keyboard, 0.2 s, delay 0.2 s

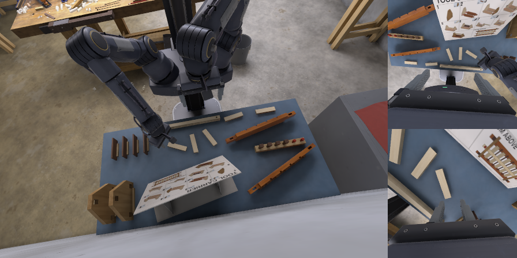R -233 831 316, 0 100 0, -47 0 -88, 38. L -25 505 341, 0 100 0, -99 0 -15, 110. Base. Camera 947, -9 90 42, 99 10 0

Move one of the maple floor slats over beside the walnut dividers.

R> d13 f16 w3 q3
